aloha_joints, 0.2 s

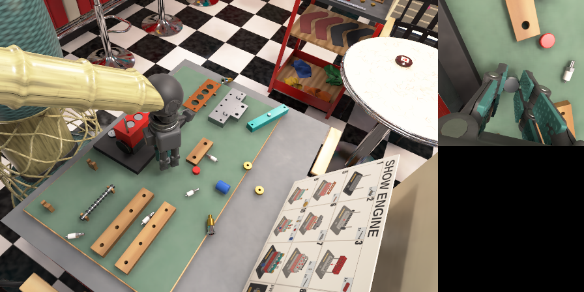R joints 126 16 51 108 119 58 11, 660 39 67, 0 0 -100, 86 -51 0, 21. Torso joints 559. Base. Camera 970 -283 724, -27 54 -80, 82 56 10
[2.191, 0.287, 0.890, 1.890, 2.079, 1.004, 0.200, 0.19, 0.559, 0.000, 0.000, 0.000]

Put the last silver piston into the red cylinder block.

[2.235, 0.287, 0.929, 1.907, 2.121, 1.042, 0.210, 0.00, 0.559, 0.000, 0.000, 0.000]
